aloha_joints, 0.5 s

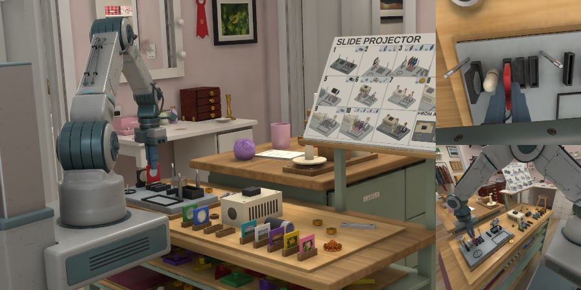R joints -37 46 -5 80 4 54 38, 559 340 114, 0 0 -100, -12 -99 0, 7. Torso joints 509. Base. Camera -792 -1128 505, 74 65 -17, 65 -75 -5
[-0.651, 0.806, -0.083, 1.405, 0.070, 0.935, 0.668, 0.06, 0.509, 0.000, 0.000, 0.000]

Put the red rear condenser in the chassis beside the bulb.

[-0.643, 0.823, -0.077, 1.407, 0.073, 0.922, 0.653, 0.00, 0.510, 0.000, 0.000, 0.000]
